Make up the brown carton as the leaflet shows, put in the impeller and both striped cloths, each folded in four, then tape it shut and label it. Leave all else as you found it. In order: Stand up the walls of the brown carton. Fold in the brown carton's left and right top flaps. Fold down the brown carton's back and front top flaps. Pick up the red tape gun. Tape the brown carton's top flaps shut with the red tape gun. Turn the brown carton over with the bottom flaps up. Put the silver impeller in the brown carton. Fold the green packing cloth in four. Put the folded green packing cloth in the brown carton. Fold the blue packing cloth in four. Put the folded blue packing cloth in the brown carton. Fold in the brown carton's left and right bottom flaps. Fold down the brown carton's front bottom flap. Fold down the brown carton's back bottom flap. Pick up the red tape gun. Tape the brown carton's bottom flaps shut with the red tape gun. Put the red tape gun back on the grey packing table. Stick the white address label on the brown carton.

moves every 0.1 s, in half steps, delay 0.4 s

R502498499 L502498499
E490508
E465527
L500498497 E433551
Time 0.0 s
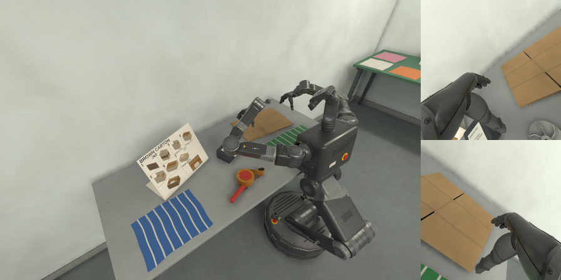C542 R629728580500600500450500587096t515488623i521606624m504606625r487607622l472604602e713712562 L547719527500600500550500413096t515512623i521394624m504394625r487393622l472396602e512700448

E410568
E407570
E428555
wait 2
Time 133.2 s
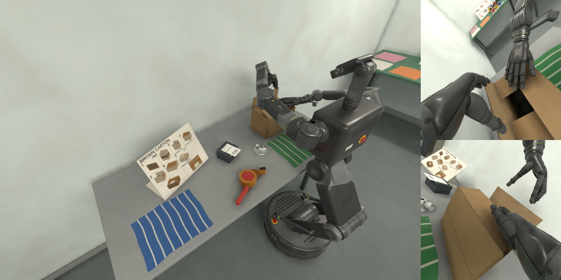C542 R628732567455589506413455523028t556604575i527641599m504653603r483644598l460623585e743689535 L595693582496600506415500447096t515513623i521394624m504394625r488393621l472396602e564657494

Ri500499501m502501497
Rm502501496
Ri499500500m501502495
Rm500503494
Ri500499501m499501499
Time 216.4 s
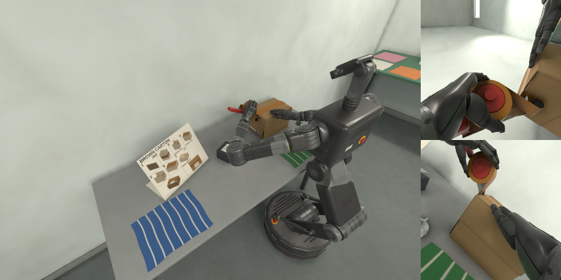C542 R607738540466590528435456562029t556604574i527643597m504653602r482645598l460623585e715713537 L553709543506543590445577467096t513510623i522390621m505391625r488393622l472394601e517686420

Ri500499502
hold
hold
Rr502496504 L515492507498500505500
Ri500498502 L522488510492500514500
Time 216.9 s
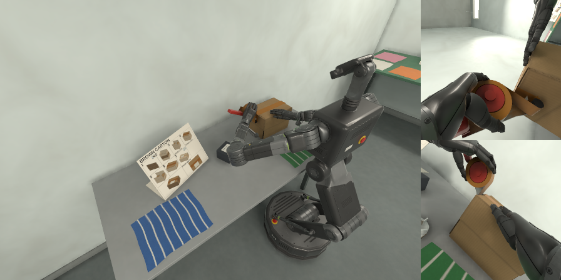C542 R607738540466590528435456562029t556604574i526643596m504653602r482645597l460623585e715713537 L553713543506543590444576468096t513510623i522390621m504391625r488393622l472394601e518688421

L525484513489500519500t502474502i498522505
Rr502495505 L527484514489500519500
Ri500499501 L527486514489500519500
Rr501496505l500500499 L529486513489502519500
L529488513488502521500
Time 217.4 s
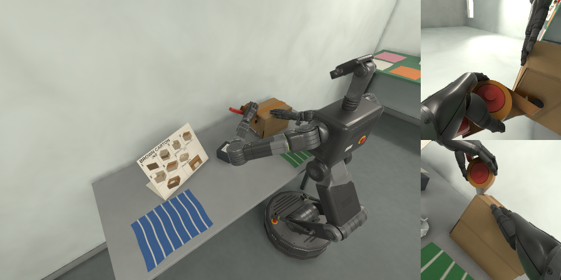C542 R608738540466590528435456562029t556604574i526644597m504653602r482645597l460623585e715713537 L555712544503547588439571465096t514510623i522390621m504391625r488393622l472394601e518687421

L527488514489502519500
L525490513490500517500
Rl500500501 L524492511492500514500
L524494511492500514500
L522496510492502512500
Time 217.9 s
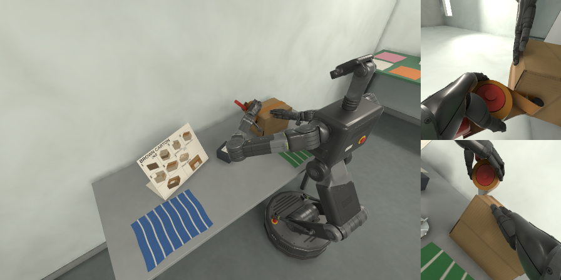C542 R608738540466590528435456562029t556604574i527644597m504654602r482645597l460623584e715713537 L559710547493556583427554458096t516510623i521390621m504391625r488394622l472394601e517684425

L518496508497502507500
Ri501498502 Lt499474502
L510500502501500498500
Rr503495505 L510500502
hold
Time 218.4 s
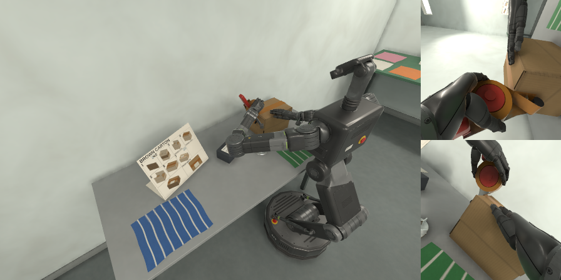C542 R608738540467590528435456562029t556604574i526644597m504653602r482645597l460623585e715713537 L562709548485561578421540454096t515510623i521390621m504391625r487394622l472394601e517681430

Rm503495506r503496505
Ri502499501 L504500500
L495500496503500493500
Rm503495505r503496504 L486500492507500490500
Rr503495505 L482500487508500488500
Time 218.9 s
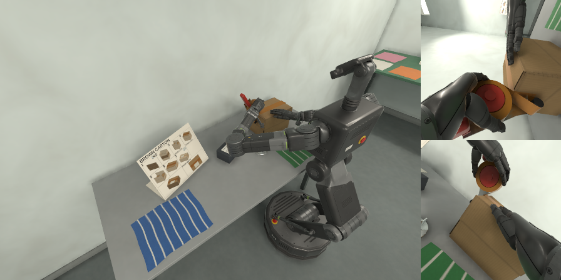C542 R608738540466590528435456562029t556604574i526643597m504653602r482645597l460623585e715714537 L563709549485561578420539454096t515510623i521390621m504391625r487393622l472394601e517681431

Rr502496504 L478498486507500490500
Ri500498502r502496505 L473496486504500491500
L475496487504500491500t493475502i500524506m502517502r502510502
L475496487506500492500
Ri500498502r502495505 L482496487505500494500
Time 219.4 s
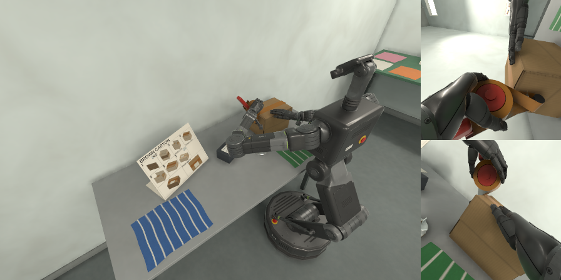C542 R608738540466590528435456562029t556604574i528643597m505653602r483645597l460623585e715714537 L560709547489559580423546456096t519509623i520389620m504391625r487394622l472394601e517681428

Ri499498502
Ri499498503r501495505 Lt492474502i500524506
Ri500499502r501496504
Ri500498502
R502508496i500498502 L498498495498498499500
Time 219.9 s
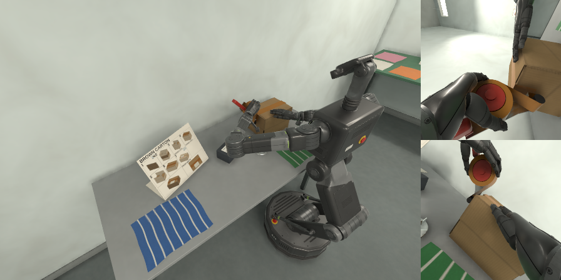C542 R608738540466590528435456562029t556604574i527643597m505653602r483645598l460623585e715714537 L555709544493556582426552458096t519509623i521389620m505391626r488394622l472394601e515676424

R508496501 L492498474495494491500t492474501
R515482505 L483500451491488481500
R522468510m502495505 L479500434487486475500
R527462512496500498500i500501499 L480500432487486475500
R533468515491502509500m499502498r499502498 L485498445489488480500
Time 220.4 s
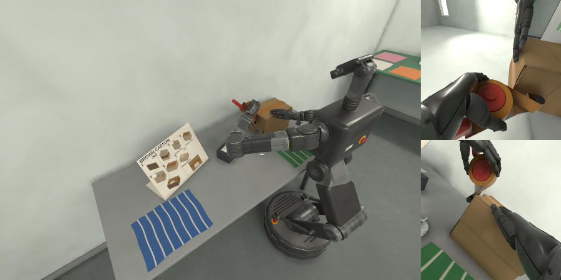C542 R608738540466590528435456562029t556604574i527643597m504653602r482645597l460623585e715713537 L555709543492557582427553457096t518509623i521389621m505391626r488394622l472394601e515676423

R537478519483504519500m498504496r499503496 L488500458491490485500
R543484522478506525500m498504496r499503497e577464484 L491498465492492488500
R544482524479506528500r499502498 L492498468494492489500
R543482521479506528500 L491498467494492489500
R541482521479506528500 L491498465494492489500
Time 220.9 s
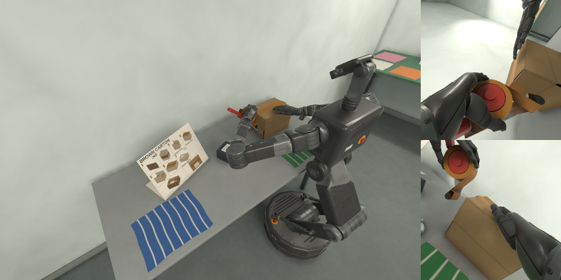C542 R613731543465591524436458564027t556604574i527643598m506650605r483642600l460623585e721708539 L550710529496565576443561444096t517508623i521388620m505390626r488393622l472394601e516677408

R541482521477508527500 L489498466494492489500
R542480523479508528500 L489500466492492488500
R541480525479508528500 L491498467493492486500
R541480525479506528500 L491498467493492486500
R541478525477506527500 L489500466492492488500
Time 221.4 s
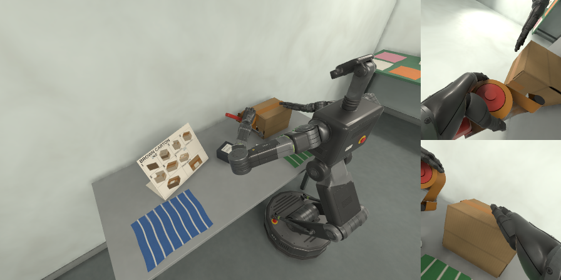C542 R623727548446584510449458575029t556604574i527643597m505653603r482645597l460623585e739699533 L547711521498570572454563438096t516508623i521388620m505390626r488393622l472394601e518677399

R539480524479506528500 L490500465492492488500
R523494526479508528500 L489510456490488482500
R509510524479508528500 L491518446488486477500
R499518526477506527500e498532486 L492524439485482474500
R499518526478506525500 L491526437486482472500
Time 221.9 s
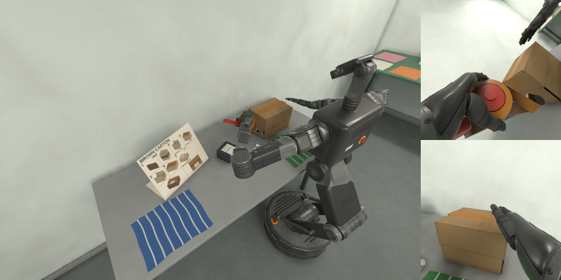C542 R632721553429570499463463585029t556604574i527643597m505653603r482645597l460623585e752689526 L545711513501574567465563431096t516508623i521388620m505390626r488393622l472394601e520673391

R498518528480506526500 L491526437484482471500
R498520528479508528500 L491524437484482473500
R500520529479508528500 L493524438484482473500
R502518529479508528500 L491526437484482471500e519448478
R502516529479508528500 L491526437486484472500
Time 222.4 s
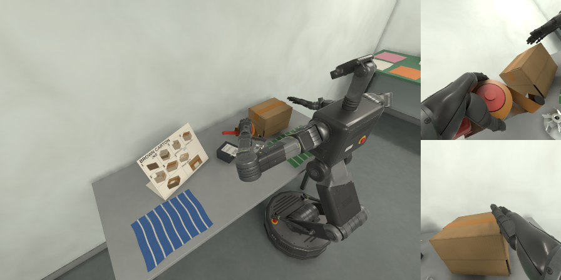C542 R633723559415552492475472593029t556604574i527643597m505653603r482645597l460623585e755692521 L543717499509579560488561422096t516508623i521388620m505390626r488393622l472394601e524666381

R501516531477508527500 L491528437484484471500
R501516531478506525500 L490526439485484474500
R504516530480506526500 L488528438484482473500
R500516520485506519500 L488532440485484474500
R496514509490504513500 L486540439485484474500
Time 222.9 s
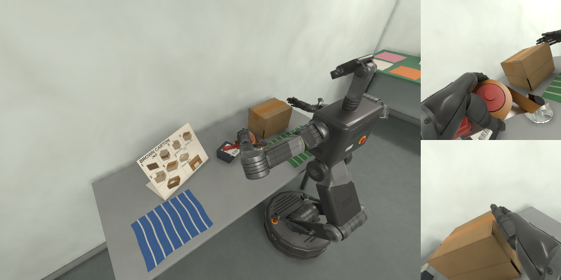C542 R633727565405529491486485598029t556604574i527643597m505653603r482645597l460623585e752708513 L541724483521583552514551415096t515508623i521388620m505390626r488393622l472394601e529654374

R492512503494502508500 L485544441485484474500
R494514504495502506500 L483546440485484474500
R494514504493502506500 L485544441485484474500
R494514504492502507500 L486546439485486476500
R493514501494502508500 L485544441486486476500
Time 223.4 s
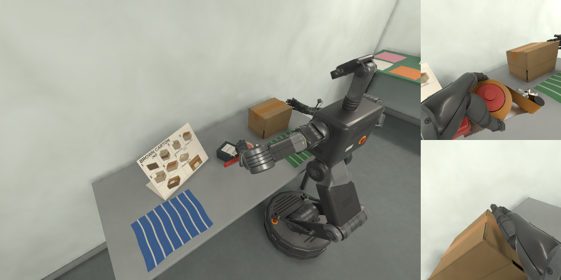C542 R632730570401512492491496600029t556604574i527643597m505653603r482645597l460623585e746719506 L538733467533582546536535413096t514508623i521388620m505390626r488393622l472394601e531645373

R495514502495502506500 L485544441486484476500
R495514502495502506500 L485544441485484474500
R494512504495502506500 L485544445486486476500
R497508503496502505500 L490540465491490485500t498475502m501519501r500512503
L496534485
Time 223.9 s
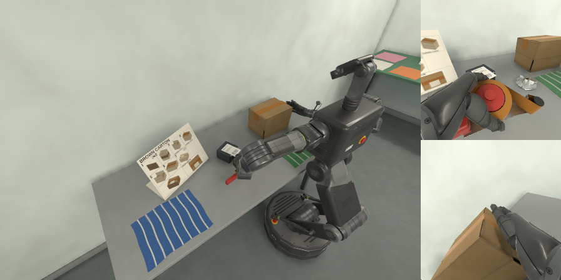C542 R631733570400505493493501600029t556604574i527643597m505653603r482645597l460623585e742724503 L535744452545578543552515416096t514508623i521388620m505390626r488392621l472394601e530644376

L500530500498500499500
R501500503 L501528503
L501528503
L501526503
L499516502
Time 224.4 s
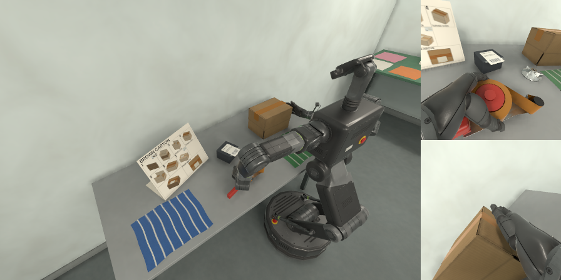C542 R630735570400502494494504600029t556604574i527643597m505653603r482645597l460623585e739728501 L533755443552575542561502421096t514508623i521388620m504390625r488392622l472394601e528648378

hold
hold
Lt499475502i499524506
L501496503
hold
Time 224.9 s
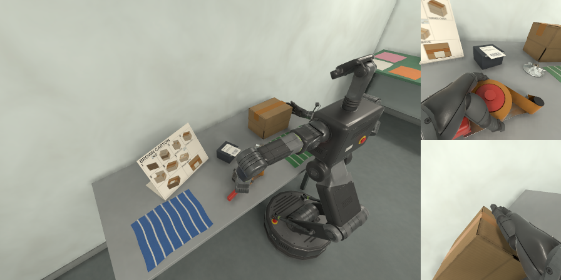C542 R630735570400502494494504600029t556604574i527643597m505653603r482645597l460623585e739728501 L533761443552575541560502420096t514508623i521388621m504390625r488393622l472394601e526655378

hold
R502502505
R503502508 L498496504
hold
R502500505
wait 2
L501498503t499479502i499521506m501515502r501510502
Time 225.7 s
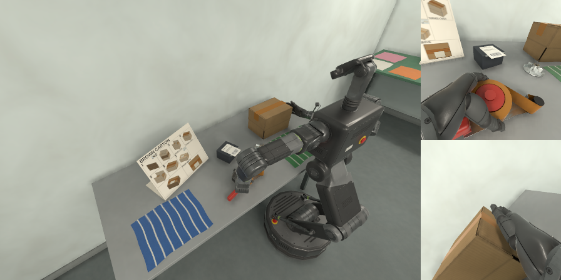C542 R630735571400502494494504600029t556604574i527643597m505653603r482645597l460623585e739728501 L533761443552575541560502420096t514508623i521388620m504390625r487393622l472394601e526655378

Lt500491502i500508503m500506501r500504501
Lt500501500i501500500m500499500r500499500
Li500500499m500499499r500499499l500499499
Lt500501500i500500499m501499499r500499499l500498498
Li500499499m501498498r500498499l500497498
L502498501t500502499i500496497m500496497r500495497l500495497
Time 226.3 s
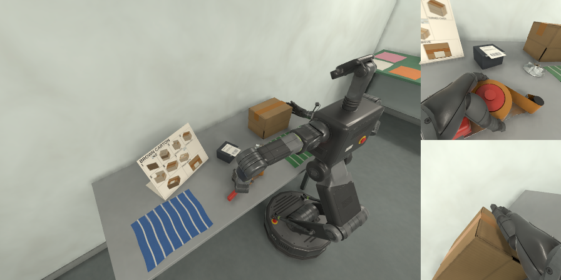C542 R630735571400502494494504600029t556604574i527643597m505653603r482645597l460623585e739728501 L533761443552575541560502420096t515510623i521387620m504389625r487392622l472394601e526655378

Lt501510495i500489493m500493494r501492495l500492494
Lt500514493i500490493r501493495l500492493
Lt500509495i500495496m500498497l500495496
L499498502t500502498i500501500m500501500r500499499l500499500
L499484502i500503502l500502502
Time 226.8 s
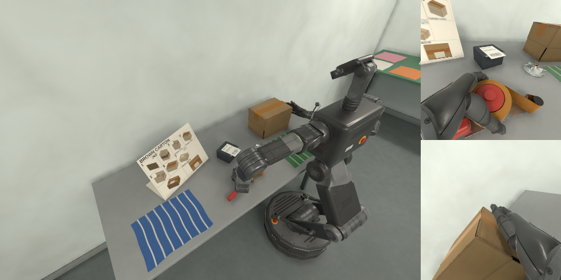C542 R630735571400502494494504600029t556604574i527643597m505653603r482645597l460623585e739727501 L533761443552575541560502420096t514513622i521383617m504385622r487388619l471390598e526655378

L501462503i500504503
L501434503i500504503
L502414505i500504504
L520414520500504491500i500503503
L544428539499510482500
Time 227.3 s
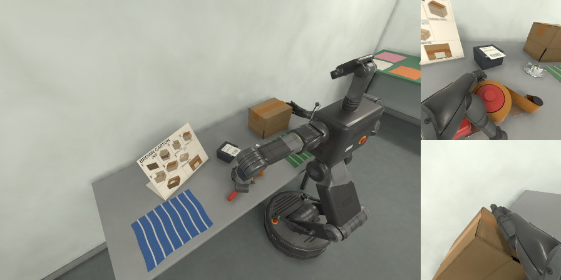C542 R630735571400502494494504600029t556604574i527643597m505653603r482645597l460623585e739728501 L533759443552575541560502420096t515524616i521378613m504383619r488382615l471385594e526654378

L559440555500514476500
L563444559501516474500
L562446558499516473500
L562446556498516475500
L544462539498512484500
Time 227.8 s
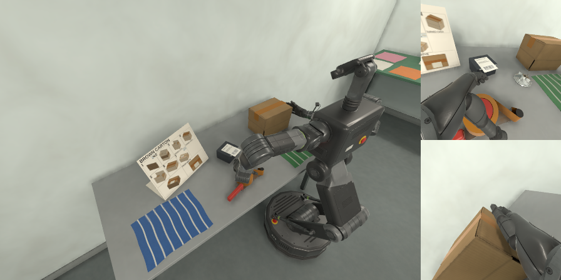C542 R630735571400502494494504600029t556604574i527643597m505653603r482645597l460623585e739728501 L538741447559571538557497418096t515523617i521383618m504383619r488382615l471385594e530639379

L521480521501506492500
hold
hold
hold
hold
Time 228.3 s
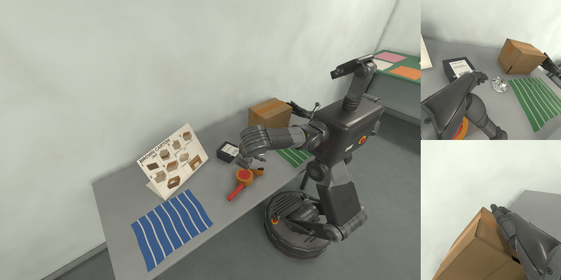C542 R630735571400502494494504600029t556604574i527643597m505653603r482645597l460623585e739728501 L552730459575560530545487412096t515523617i521383618m504383619r488382615l471385594e529633385

hold
Lt510493504i501497498m500499500
Lt544466504i502488493m500491499r499496498
Lt562435490i504484489m500481495r498491496l497498498
Lt549411469i504482486m500473488r496481490l493496496
Lt506409456i503488489m500477487r496482489l491494493
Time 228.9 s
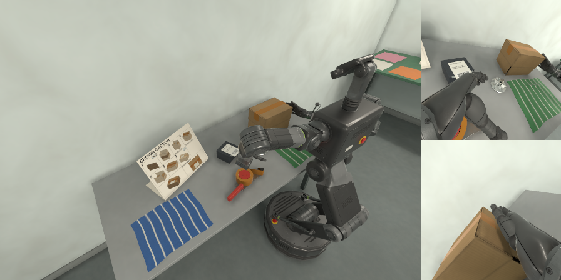C542 R630735571400502494494504600029t556604574i527643597m505653603r482645597l460623585e739728501 L552729459575559530545488412096t515523617i521383618m504383619r488382615l471385594e529633385

Lt479437467i502491492r497487490l493496495
Lt476469485i501495494r499492492l495496495
Lt485489496m500496497r499495495
Lt492496499
L501500503498500499500t495498500i500501500
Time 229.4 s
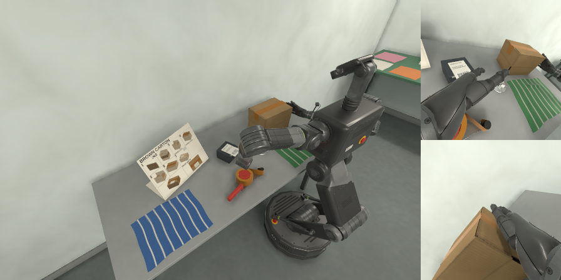C542 R630735571400502494494504600029t556604574i527643597m505653603r482645597l460623585e739728501 L552729459575559530545488412045t579416583i526361601m504351606r483362604l463381589e529633385

L502504505497498497500t498499499i500501500e499512493
L504512511496496494500i501497496e496524485
L507520519495492491500i501495494e493540481
L510528526492490490500e490552478
L511532538491488487500e488566477
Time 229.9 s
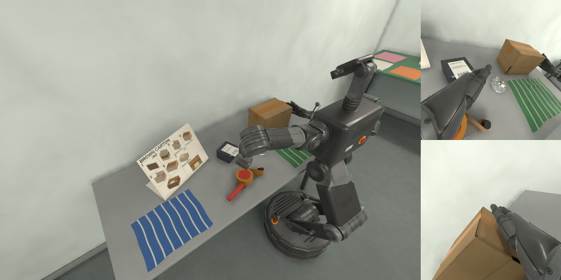C542 R630735571400502494494504600029t556604574i527643597m505653603r482645597l460623585e739728501 L552730459575559530545487412028t556397575i526361602m504346602r482355598l460378585e529633385

L512536551491484485500i500501500e487582481
L510536566491480485500i500497496e486596492
L510534581494476484500e486604496
L509526598496472485500
L512518615500468485500
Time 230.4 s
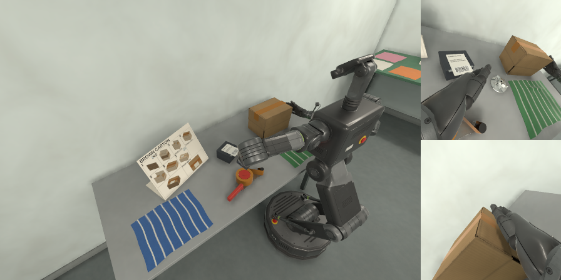C542 R630735571400502494494504600029t556604574i527643597m505653603r482645597l460623585e739727501 L554736465578554533550478416029t556396574i526359600m504346602r482355598l460378585e527644381

L518508622503468488500i500501500e492620538
L531498626510472493500e495620555
L543484624515476496500i501497496e498612567
L553470620519478497500e504604574
L556456615521478496500e509596583
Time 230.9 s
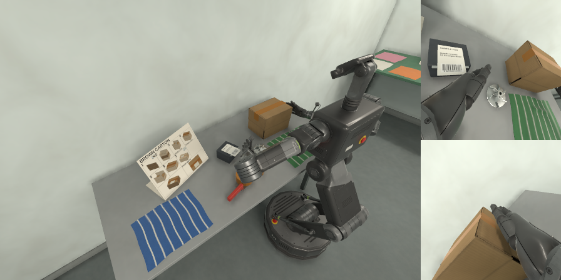C542 R630735571400502494494504600029t556604574i527643597m505653603r482645597l460623585e739727501 L557742487576544548564468430029t556396574i526359600m504346602r482355598l460378585e524669382

L554442605524480495500e512580585
L549434592525480494500e515568584
L545428581526482492500i500497496e516554582
L540430566524484491500e516544573
L534436552521486492500e515534564
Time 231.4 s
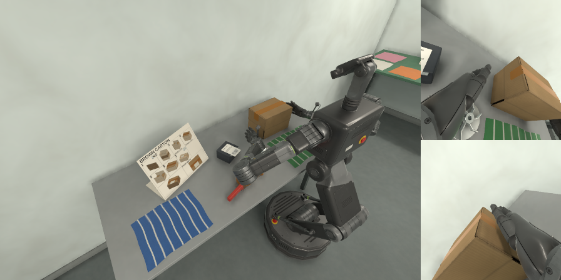C542 R630735571400502494494504600029t556604574i527643597m505653603r482645597l460623585e739727501 L568736517566533567575474439028t556396574i527360601m504346602r482355598l460378585e524695398

L525446537519488493500e513524550
L518462523513492495500e510516535
L509478513508496497500e507508519
L505492504
hold
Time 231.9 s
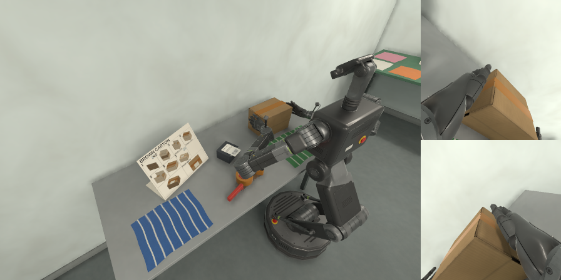C542 R630735571400502494494504600029t556604574i527643597m505653603r482645597l460623585e739728501 L577719534557514581581480445028t556396574i526360601m504346602r482355598l460378585e527708416

hold
hold
hold
hold
L498498499
L497500497
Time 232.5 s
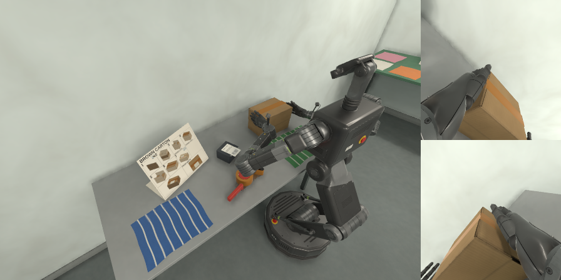C542 R630735571400502494494504600029t556604574i527643597m505653603r482645597l460623585e739727501 L579715537556509583582481447029t556396574i526360601m504346602r482355598l460378585e529710421

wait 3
R493498497498500499500 L505516509504500502500e516524498
R488496492496500498500 L510536516505500502500e534548498
R484496491496500498500 L513550521505500502500e548564495
R484496491496500498500 L511548520507500503500e553562493
R483494490495500498500 L511548520507500503500e561562492
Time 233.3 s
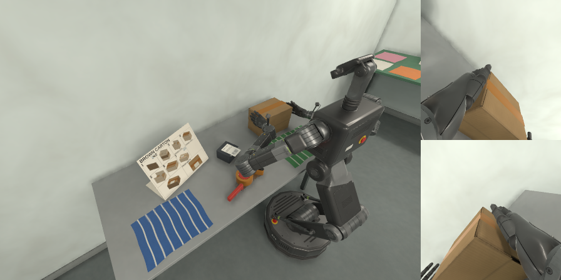C542 R630735571400502494494504600029t556604574i527643597m505653603r482645597l460623585e739727501 L579715536556509583582481447029t556396574i526359601m504346602r482355598l460378585e528710421

R483494490495500498500 L512548518506500505500i500501500e565560492
R484496491495500496500 L513550519506498505500i500497496e569558492
R485496489 L513546519507498503500e570554494
R484496491 L513530515e555540499
R484498491498500499500 L511512509e537524501
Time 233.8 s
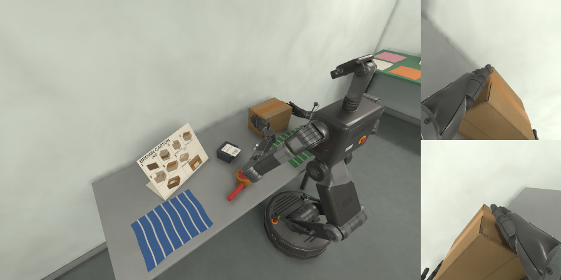C542 R627735569400503494494507600029t556604574i527643597m505653603r482645597l460623585e739727503 L581725541556506583583487445029t556396574i526359601m504346602r482355598l460378585e539723420

R484498493 L512500508e524514506
R484498491 L514500508e521512507
R484500491 L514500508i500501500e521512507
R486498492 L512498508i501497496e519510506
Rm500500499 Le514508504
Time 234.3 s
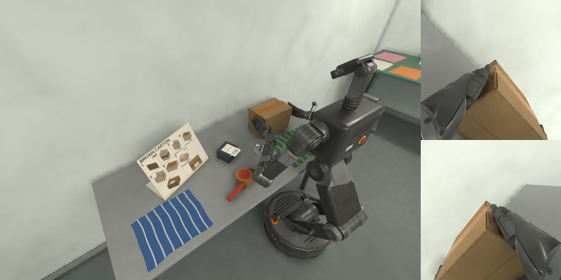C542 R623734567400505494494510599029t556604574i527643597m505653603r482645597l460623585e738726505 L585734545555504583583491445029t556396574i526359601m504346602r482355598l460378585e553734419

R493498497 L505498502500502500500i501497496
Rt499500501 Lm500504503
Ri499500500m499500500 Li501499497m500503503
Rm500500501 Li501499497m500501501
R495494498t501499500m500500501 L504494500i501499497m500500499
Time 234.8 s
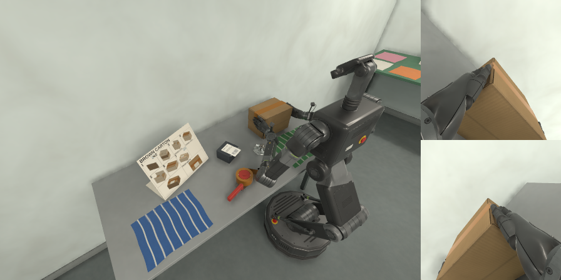C542 R621734566400505494495510599029t556604574i527643597m505653602r482645597l460623585e736727505 L587734547554504584584491446030t556396574i526357598m504346602r482355598l460378585e558737420

R495486498 L504486500i501499497e498498504
R495478498t500499500 L504478502t501500500i501500497e498498504
R495474496t499500501 L504474502m501500500e498498505
R495470498496498498500t500500501 L503470503495502498500t499500500i501500497m501499500r501500500e483490514
R491464500486498492500i500499501m500499501 L499464506486502492500i500500499e456474529
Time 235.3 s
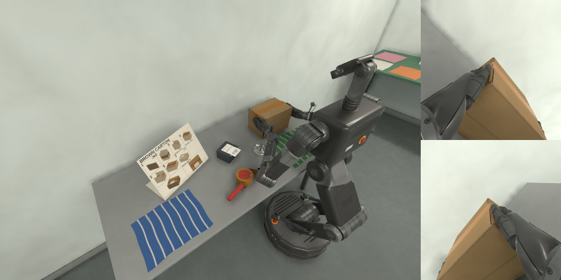C542 R620734566400505494495510599030t555604574i526644596m504654601r482645597l460623585e736727505 L587734547554505584584491446030t556396574i526356597m504346601r482355597l460378585e558737420

R489460506479498488500i501499501 L498458510479502488500i500501502m500501502r501501501e442462542
R490460508476500485500r501499501e514428576 L497458512475502487500t501500501i499502504e441456548
R490462508474498484500e505434566 L497462512473502486500t502501501m499501501e449456550
R490464507474498484500e501436562 L497464512473502486500t501500501i499502503e456458548
R490466507476498485500t500500499r500499501e496436557 L497466512473502486500i500501502e463460549
